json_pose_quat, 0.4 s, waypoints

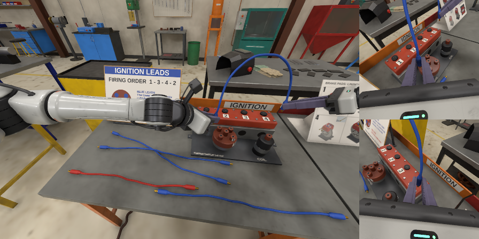R 587 -431 214, 63 51 -59, 63 -78 0, 15. L 520 -123 199, 53 -67 -52, -78 -62 0, 14. Base. Camera 154 1 505, 76 1 -65, 1 -100 0
{"right": {"position": [0.587, -0.431, 0.214], "rotation": [0.152, -0.841, -0.295, -0.427], "gripper": 0.015}, "left": {"position": [0.520, -0.123, 0.199], "rotation": [0.213, 0.784, -0.380, 0.441], "gripper": 0.014}, "base": [0.000, 0.000, 0.000]}

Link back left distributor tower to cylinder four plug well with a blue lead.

{"right": {"position": [0.615, -0.410, 0.195], "rotation": [0.164, -0.818, -0.286, -0.471], "gripper": 0.000}, "left": {"position": [0.542, -0.150, 0.177], "rotation": [0.217, 0.779, -0.378, 0.452], "gripper": 0.000}}
